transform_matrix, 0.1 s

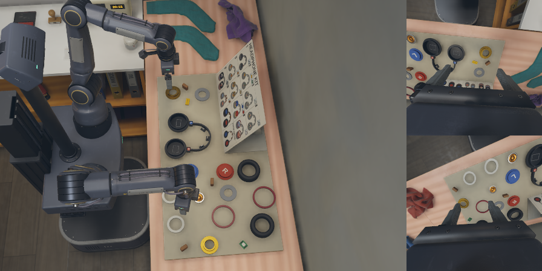R 431 -317 260, -1 0 -100, 26 97 0, 65. L 399 213 255, 0 0 -100, 0 100 0, 110. Base. Camera 441 -787 1706, 4 44 -90, 100 -8 1
right matrix: -0.967 0.255 -0.007 0.431 0.255 0.967 0.003 -0.317 0.008 0.001 -1.000 0.260; gripper: 0.065
left matrix: -1.000 0.000 0.001 0.399 0.000 1.000 -0.003 0.213 -0.001 -0.003 -1.000 0.255; gripper: 0.110
base: 0.000 0.000 0.000

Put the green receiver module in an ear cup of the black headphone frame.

right matrix: -0.922 0.387 0.000 0.475 0.387 0.922 0.001 -0.340 0.000 0.001 -1.000 0.217; gripper: 0.034
left matrix: -1.000 0.000 -0.001 0.382 0.000 1.000 0.000 0.267 0.001 0.000 -1.000 0.255
